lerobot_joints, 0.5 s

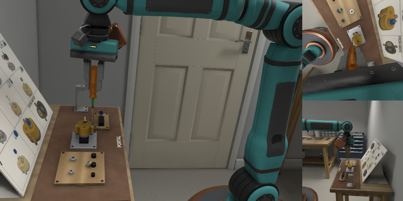R joints -2 -1 93 0 88 107, 649 19 173, 0 0 -100, 97 -25 0, 19. Camera 691 760 433, -24 -90 -36, -97 22 11
{"j1.pos": -2.0, "j2.pos": -0.9, "j3.pos": 92.8, "j4.pos": -0.2, "j5.pos": 87.8, "j6.pos": 106.6, "grip.pos": 17}

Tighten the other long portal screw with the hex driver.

{"j1.pos": -1.9, "j2.pos": -0.7, "j3.pos": 92.8, "j4.pos": -0.3, "j5.pos": 87.9, "j6.pos": 167.4, "grip.pos": 0}
